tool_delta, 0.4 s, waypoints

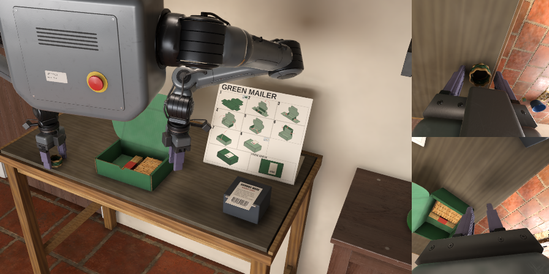R -80 781 1125, -8 100 4, 41 7 -91, 30. L -528 894 1293, 0 100 -1, -43 -1 -90, 68. Base. Camera 927, 1 52 85, 100 -2 0

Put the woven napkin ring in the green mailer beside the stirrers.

L500500500500500500492 B500500500
